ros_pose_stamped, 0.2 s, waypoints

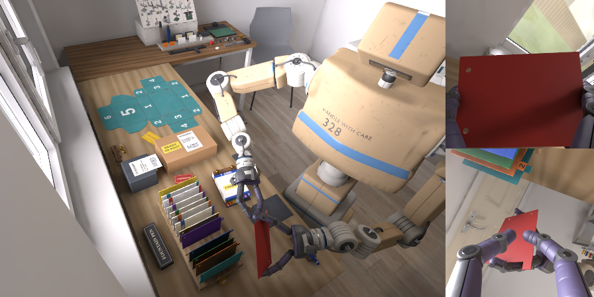R 468 -80 194, 57 74 -35, -81 43 -41, 8, tips 0 -13 146, 0 12 146. L 535 -1 200, 75 -65 -12, -42 -61 67, 126, tips 0 80 142, 0 -80 142. Base. Camera 861 111 914, -52 -45 -72, -70 71 7
right_pose: {position: {x: 0.4681, y: -0.0803, z: 0.1940}, orientation: {x: -0.520, y: 0.638, z: 0.128, w: 0.554}}
right_gripper: {position: 0.0079}
right_thumb: {thumb_x: 0.0000, thumb_y: -0.0128, thumb_z: 0.1460}
right_index: {index_x: 0.0000, index_y: 0.0117, index_z: 0.1464}
left_pose: {position: {x: 0.5351, y: -0.0015, z: 0.2004}, orientation: {x: 0.749, y: 0.012, z: 0.494, w: 0.441}}
left_gripper: {position: 0.1261}
left_thumb: {thumb_x: 0.0000, thumb_y: 0.0800, thumb_z: 0.1416}
left_index: {index_x: 0.0000, index_y: -0.0799, index_z: 0.1418}
base: {forward: 0.0000, left: 0.0000, turn_left: 0.000}

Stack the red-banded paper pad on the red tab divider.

right_pose: {position: {x: 0.4686, y: -0.0971, z: 0.1841}, orientation: {x: -0.609, y: 0.606, z: 0.058, w: 0.508}}
right_gripper: {position: 0.0084}
right_thumb: {thumb_x: 0.0000, thumb_y: -0.0132, thumb_z: 0.1460}
right_index: {index_x: 0.0000, index_y: 0.0126, index_z: 0.1464}
left_pose: {position: {x: 0.5050, y: -0.0216, z: 0.1837}, orientation: {x: 0.771, y: -0.114, z: 0.466, w: 0.418}}
left_thumb: {thumb_x: 0.0000, thumb_y: 0.0509, thumb_z: 0.1498}
left_index: {index_x: 0.0000, index_y: -0.0327, index_z: 0.1504}
base: {forward: -0.0001, left: 0.0001, turn_left: 0.000}
